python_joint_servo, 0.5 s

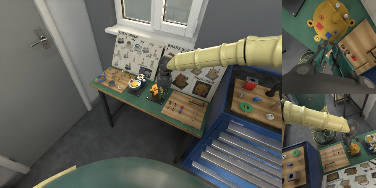R joints 108 3 57 92 109 59 54, 688 185 840, 0 0 -100, 43 -90 0, 15. Torso joints 626. Camera 120 37 1473, 60 31 -74, 46 -89 0
arm.servo_j([1.876, 0.046, 0.990, 1.607, 1.906, 1.024, 0.935])
arm.gripper.move(0.015)
torso.move(0.626)

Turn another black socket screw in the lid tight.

arm.servo_j([1.801, 0.103, 1.076, 1.586, 1.819, 1.111, -0.070])
